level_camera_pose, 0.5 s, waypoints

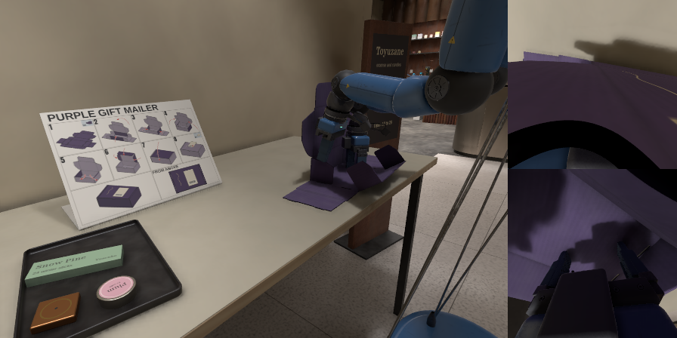R 336 320 954, 0 100 0, -1 0 100, 89. L 204 247 868, -20 96 17, 65 0 76, 0. Base. Camera 335, -1 31 95, 100 3 0
R584580488500600500499500600089 L551562467480596517565500576000 B500500500

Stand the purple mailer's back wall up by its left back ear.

R585573488500600501495499600074 L551564467480597516565500576000
